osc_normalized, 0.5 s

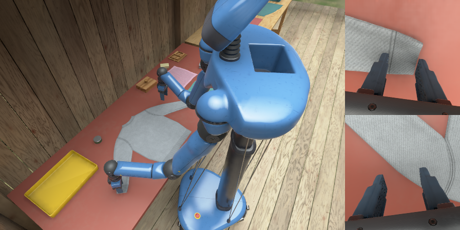R 393 -495 913, 0 0 -100, 26 97 0, 52. L 557 223 833, 0 0 -100, -26 97 0, 43. Base. Camera 147 762 2055, 10 -68 -73, -99 -11 -3

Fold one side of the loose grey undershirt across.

[-0.037, -0.046, 0.001, 0.005, -0.007, -0.016, -0.04, -0.002, 0.005, -0.027, 0.000, 0.000, 0.000, 0.16, 0.000, 0.000, 0.000]
